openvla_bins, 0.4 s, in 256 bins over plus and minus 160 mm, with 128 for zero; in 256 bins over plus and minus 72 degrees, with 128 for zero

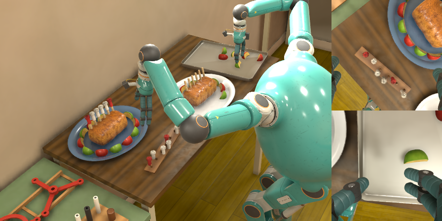R 359 -266 2126, 6 80 60, 35 -58 74, 50, tips 0 -34 146, 12 32 147, -12 33 147. L -91 -5 1592, -16 78 61, -26 -63 73, 126, tips 0 75 145, 12 -74 147, -12 -74 147. Base. Camera 2048, -6 -79 -61

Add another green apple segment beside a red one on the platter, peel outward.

141 115 172 129 135 134 101 128 128 128 128 128 128 128 128 128 128 128 128 128 128 128 255 128 128 128 128 128 128 128 128 128 128 128 128
